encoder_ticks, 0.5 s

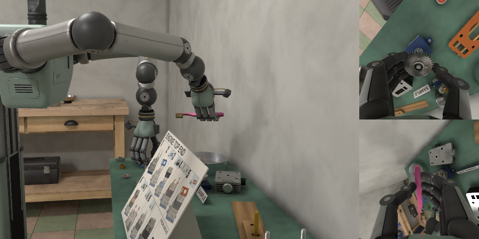R joints 103 41 -107 94 -34 16 -99, 664 -55 300, 30 66 -69, -19 -67 -72, 7, tips 0 -14 144, 23 11 145, 0 11 145, -23 11 146. L joints 97 12 -112 107 -68 0 61, 436 13 116, 1 0 -100, 55 84 0, 57, tips 0 36 145, 23 -31 146, 0 -38 147, -23 -29 146. Torso joints 785. Base. Camera 581 -1436 512, -2 99 -17, 100 2 1
3219,2517,831,3114,1663,2233,924,7,0,-14,144,23,11,145,0,11,145,-23,11,146,3156,2180,773,3269,1274,2049,2743,57,0,36,145,23,-31,146,0,-38,147,-23,-29,146,785,0,0,2048

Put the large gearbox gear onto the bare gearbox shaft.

3218,2516,831,3113,1663,2234,924,0,0,20,123,23,-10,134,0,-10,134,-23,-7,137,3145,2178,766,3261,1281,2039,2737,42,0,16,140,23,-23,144,0,-20,144,-23,-24,145,785,0,0,2048
